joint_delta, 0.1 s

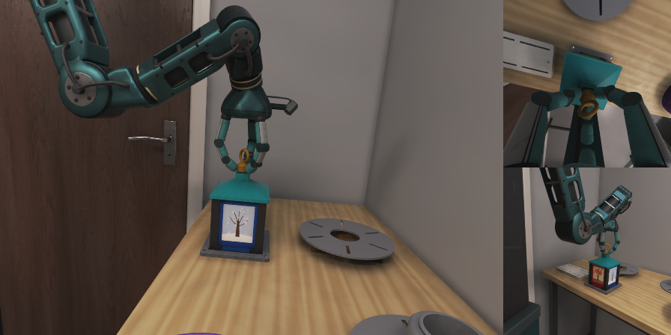R joints 20 13 110 40 -106 122, 449 -61 171, 0 0 -100, -57 -82 0, 22, tips 0 -19 151, 18 10 151, -16 9 151. Torso joints 833. Base. Camera 302 -603 275, 29 94 -19, 96 -28 7

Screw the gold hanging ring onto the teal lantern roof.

R491478531450559595484t500511494i483490491m517490491 B500500500
